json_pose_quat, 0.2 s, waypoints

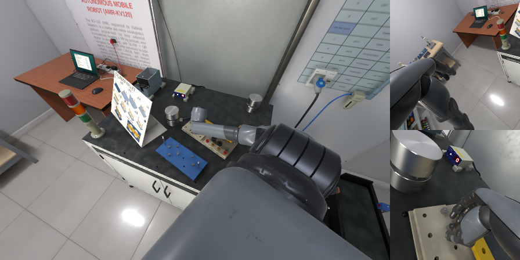R 530 -514 45, 2 -2 -100, 70 -72 3, 22, tips 17 28 124, 25 67 124, 6 66 125, -13 40 66. L 429 392 634, 0 0 -100, -100 0 0, 96, tips 17 13 122, 29 -106 123, 6 -107 125, -18 -107 121. Base. Head -47 51. Camera 102 -56 755, 43 -46 -78, -73 -68 0
{"right": {"position": [0.530, -0.514, 0.045], "rotation": [0.012, 0.926, 0.377, 0.007], "gripper": 0.022, "thumb": [0.017, 0.028, 0.124], "index": [0.025, 0.067, 0.124], "middle": [0.006, 0.066, 0.125], "ring": [-0.013, 0.040, 0.066]}, "left": {"position": [0.429, 0.392, 0.634], "rotation": [0.000, 0.707, -0.707, 0.000], "gripper": 0.096, "thumb": [0.017, 0.013, 0.122], "index": [0.029, -0.106, 0.123], "middle": [0.006, -0.107, 0.125], "ring": [-0.018, -0.107, 0.121]}, "base": [0.000, 0.000, 0.000], "head": [-0.820, 0.891]}

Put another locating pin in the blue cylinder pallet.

{"right": {"position": [0.531, -0.515, 0.038], "rotation": [0.012, 0.926, 0.377, 0.008], "gripper": 0.014, "thumb": [0.017, 0.032, 0.124], "index": [0.025, 0.063, 0.124], "middle": [0.006, 0.061, 0.125]}, "head": [-0.821, 0.889]}
